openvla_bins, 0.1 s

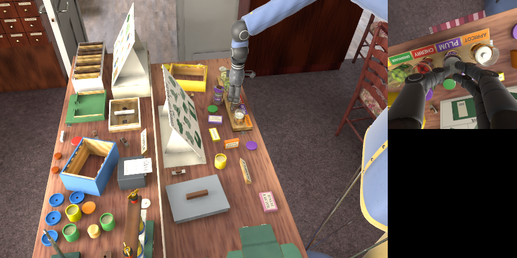R 202 -160 1635, 1 69 72, -19 71 -68, 5, tips 0 -15 176, 15 14 178, -15 11 177. Base. Camera 1956, 0 -70 -72

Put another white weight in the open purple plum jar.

128 128 128 128 128 128 9 128 126 128 128 130 128 128 129 128 128 128 128
